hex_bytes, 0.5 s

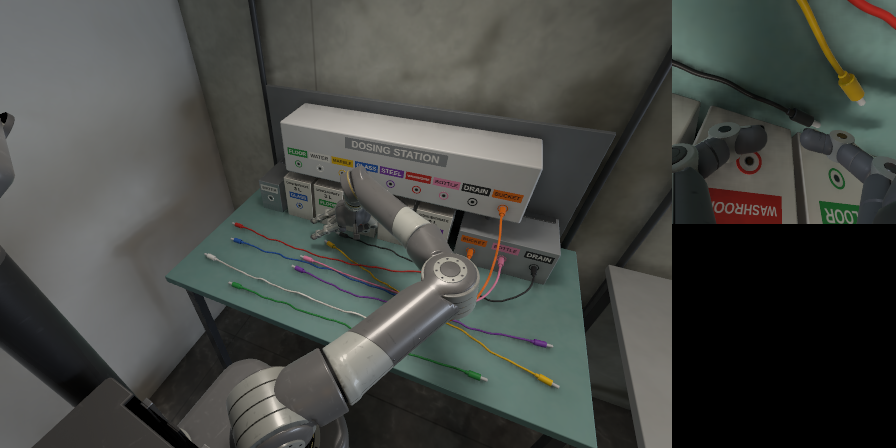R 32 784 892, -5 93 37, -100 -5 -3, 30, tips 0 -28 158, 30 124 157, 0 26 160, -30 125 157. Base. Camera 1648, -1 65 76, 100 2 0

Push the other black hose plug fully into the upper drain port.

8A47D19A17E58057ACCC8800800800800800800800800800800800800800800800
